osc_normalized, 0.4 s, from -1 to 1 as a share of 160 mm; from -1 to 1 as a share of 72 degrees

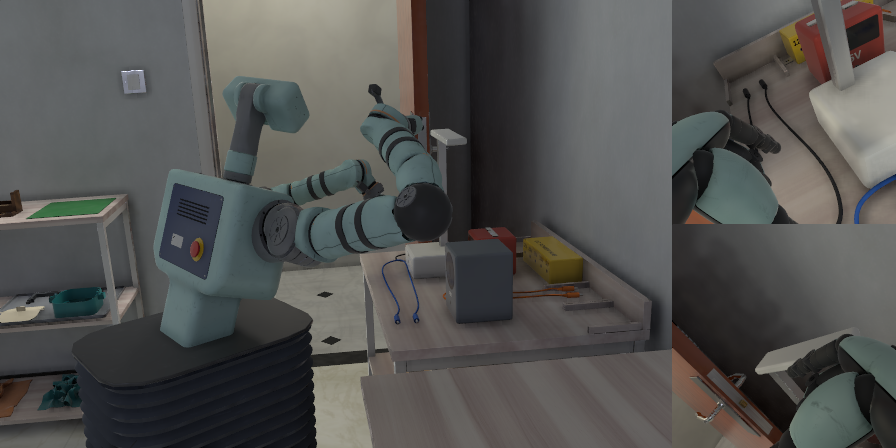R 444 -169 398, 36 92 -15, 92 -37 -8, 61, tips 13 -11 103, 13 89 104, 5 37 63. L 619 30 75, -19 -32 -93, -87 50 0, 61, tips 13 11 103, 13 -89 104, 5 -37 63. Base. Camera -559 -1241 574, 58 77 -26, 78 -62 -6

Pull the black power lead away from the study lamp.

[0.000, 0.000, 0.000, 0.000, 0.000, 0.000, -0.50, 0.000, 0.000, 0.000, 0.000, 0.000, 0.000, 0.000, 0.000, 0.000, -0.015, -0.023, -0.066, 0.000, 0.000, 0.000, 0.07, 0.001, -0.102, -0.057, -0.005, 0.117, -0.077, 0.000, 0.000, 0.000, 0.000, 0.000, 0.000]
